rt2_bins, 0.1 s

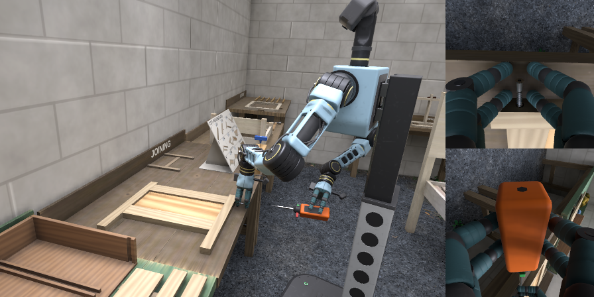R 93 129 805, -2 83 -56, -19 54 82, 34, tips 18 -23 129, 19 27 131, -19 27 131, -19 -23 129. L 362 225 796, 5 2 -100, -33 95 0, 15, tips 19 15 131, 19 -15 131, -19 -17 131, -19 16 131. Base. Camera -151 1181 1376, 52 -80 -31, -83 -56 4

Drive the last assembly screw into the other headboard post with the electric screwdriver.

0 134 130 126 128 128 128 211 128 128 128 128 128 128 128 128 128 128 128 128 127 128 136 128 128 128 169 128 137 128 128 119 128 128 119 128 128 138 128 128 128 128
